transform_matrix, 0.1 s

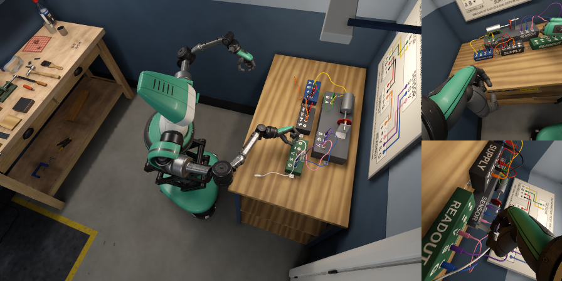R 723 -9 125, 79 -50 -35, 54 84 2, 0, tips 17 37 106, 19 53 108, 7 44 68, -10 41 61, -21 40 56. L 423 397 228, 0 -34 -94, -100 -8 3, 9, tips 18 -30 107, 18 -64 108, 6 -44 75, -10 -40 66, -21 -39 59. Base. Camera 479 -707 1347, -16 48 -86, 99 13 -11
right matrix: -0.282 0.545 0.790 0.723 0.207 0.838 -0.505 -0.009 -0.937 0.021 -0.349 0.125; gripper: 0.000; thumb: 0.017 0.037 0.106; index: 0.019 0.053 0.108; middle: 0.007 0.044 0.068; ring: -0.010 0.041 0.061; little: -0.021 0.040 0.056
left matrix: 0.088 -0.996 0.003 0.423 -0.938 -0.084 -0.337 0.397 0.336 0.027 -0.942 0.228; gripper: 0.009; thumb: 0.018 -0.030 0.107; index: 0.018 -0.064 0.108; middle: 0.006 -0.044 0.075; ring: -0.010 -0.040 0.066; little: -0.021 -0.039 0.059
base: 0.000 0.000 0.000

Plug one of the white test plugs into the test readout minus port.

right matrix: -0.271 0.547 0.792 0.750 0.206 0.837 -0.508 -0.013 -0.940 0.025 -0.340 0.118; thumb: 0.018 0.042 0.104; index: 0.020 0.049 0.106
left matrix: 0.087 -0.996 0.003 0.422 -0.938 -0.083 -0.338 0.397 0.336 0.027 -0.941 0.228; thumb: 0.018 -0.029 0.107
